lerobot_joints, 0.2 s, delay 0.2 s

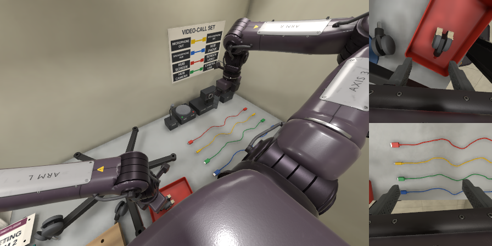R joints 2 121 -9 101 -78 29 101, 375 -516 308, 0 0 -100, 0 -100 0, 110. L joints 97 3 -109 120 -69 -5 -53, 268 -32 123, 2 -2 -100, -98 -20 -1, 64. Torso joints 774. Base. Camera 114 -52 685, 52 -43 -74, -63 -77 0
{"right_j1.pos": 2.2, "right_j2.pos": 120.9, "right_j3.pos": -8.9, "right_j4.pos": 100.5, "right_j5.pos": -77.7, "right_j6.pos": 29.2, "right_j7.pos": 100.7, "right_grip.pos": 100, "left_j1.pos": 96.8, "left_j2.pos": 3.1, "left_j3.pos": -109.3, "left_j4.pos": 120.2, "left_j5.pos": -69.4, "left_j6.pos": -5.1, "left_j7.pos": -53.0, "left_grip.pos": 58, "t1.pos": 773.7, "forward.pos": 0.0, "left.pos": 0.0, "turn_left.pos": 0.0}

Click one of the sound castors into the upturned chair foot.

{"right_j1.pos": 2.2, "right_j2.pos": 120.7, "right_j3.pos": -9.0, "right_j4.pos": 100.6, "right_j5.pos": -77.6, "right_j6.pos": 29.0, "right_j7.pos": 100.8, "right_grip.pos": 100, "left_j1.pos": 101.4, "left_j2.pos": 23.1, "left_j3.pos": -111.2, "left_j4.pos": 128.8, "left_j5.pos": -67.0, "left_j6.pos": -4.9, "left_j7.pos": -54.2, "left_grip.pos": 58, "t1.pos": 775.5, "forward.pos": -0.1, "left.pos": 0.2, "turn_left.pos": 0.0}
